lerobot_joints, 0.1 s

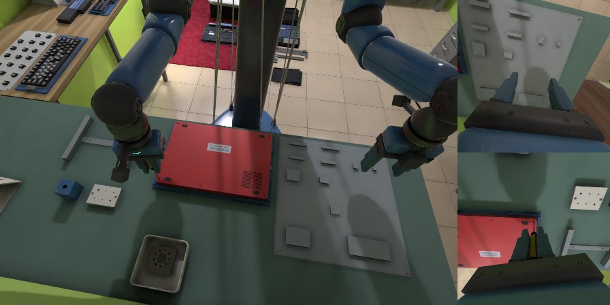R joints -1 17 81 0 -98 167, 542 -209 99, 0 0 -100, 23 -97 0, 18. L joints 17 9 98 0 -108 -17, 472 337 136, 0 1 -100, 0 100 1, 63. Torso joints 788. Base. Camera 789 14 633, -51 -7 -86, -16 99 2
{"right_j1.pos": -0.7, "right_j2.pos": 17.4, "right_j3.pos": 81.0, "right_j4.pos": 0.2, "right_j5.pos": -98.5, "right_j6.pos": 167.3, "right_grip.pos": 19, "left_j1.pos": 17.0, "left_j2.pos": 9.5, "left_j3.pos": 98.5, "left_j4.pos": -0.2, "left_j5.pos": -107.7, "left_j6.pos": -17.2, "left_grip.pos": 67, "t1.pos": 788.2, "forward.pos": 0.0, "left.pos": 0.0, "turn_left.pos": 0.0}

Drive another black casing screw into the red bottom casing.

{"right_j1.pos": -0.7, "right_j2.pos": 17.5, "right_j3.pos": 80.5, "right_j4.pos": 0.0, "right_j5.pos": -98.3, "right_j6.pos": 167.6, "right_grip.pos": 0, "left_j1.pos": 16.9, "left_j2.pos": 9.5, "left_j3.pos": 98.4, "left_j4.pos": -0.3, "left_j5.pos": -107.7, "left_j6.pos": -17.1, "left_grip.pos": 67, "t1.pos": 788.1, "forward.pos": 0.1, "left.pos": 0.0, "turn_left.pos": 0.0}
